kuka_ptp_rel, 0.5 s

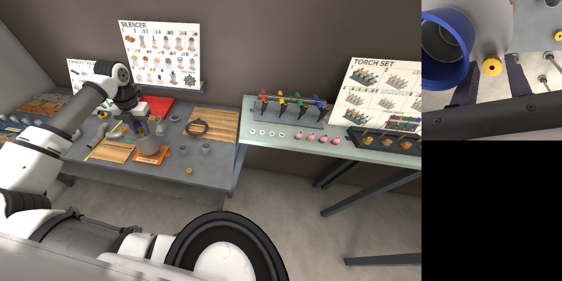R joints -96 97 77 99 81 102 166, 588 362 210, 0 0 -100, 16 -99 0, 35. Torso joints 561. Base. Head 11 49. Camera 247 15 611, 65 13 -75, 20 -98 0

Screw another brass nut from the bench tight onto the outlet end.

PTP_REL {A1 -1.61, A2 6.98, A3 3.55, A4 0.58, A5 -6.04, A6 -4.74, A7 -35.92}
SET_torso({t1 -1.7})
